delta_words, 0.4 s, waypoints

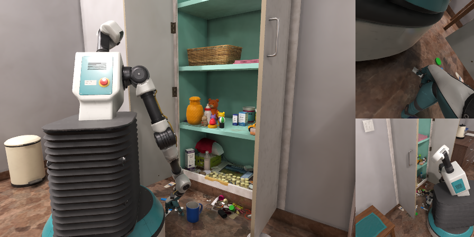R -34 813 1218, 20 98 -4, -84 20 51, 71, tips 15 -12 123, 15 106 124, 6 43 75, -10 40 66, -22 39 60. Camera 860, 0 19 98, 100 2 0

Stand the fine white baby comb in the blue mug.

R right 2 down 20 near 7 tipnear 4 cw 11 tipright 2 open 1i500500500m500500500r500500500l500500500
